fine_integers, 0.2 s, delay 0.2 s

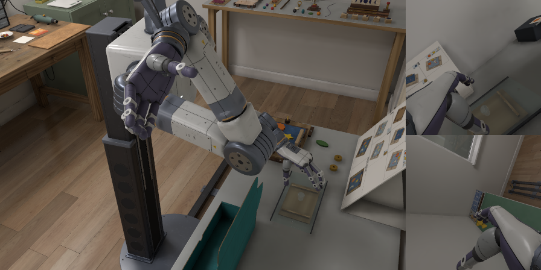R 301 -533 644, 66 -75 5, -62 -58 -53, 96, tips 15 -12 123, 21 106 124, 4 106 125, -13 107 122, -28 104 102. L 523 -46 83, 31 -19 -93, -90 27 -35, 96, tips 15 9 123, 23 -103 125, 6 -105 125, -10 -40 66, -21 -39 59. Base. Camera 524 -985 940, -27 76 -59, 95 31 -3
30090,-53339,64433,15501,-13148,21135,9600,1495,-1203,12307,2111,10564,12424,395,10632,12533,-1255,10667,12163,-2812,10436,10223,52317,-4637,8298,-17448,23861,-5154,9600,1457,949,12344,2325,-10276,12529,629,-10455,12543,-998,-4015,6588,-2117,-3911,5945,0,0,0

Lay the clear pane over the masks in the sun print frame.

30096,-53342,64431,15502,-13149,21134,9600,1492,-1200,12307,2112,10562,12425,393,10631,12533,-1256,10666,12164,-2813,10435,10223,52395,-4593,7582,-17614,24145,-4081,5869,1463,-1315,12490,2414,-8263,12583,626,-8321,12536,-1004,-3963,6517,-2132,-3949,5898,-7,-21,1
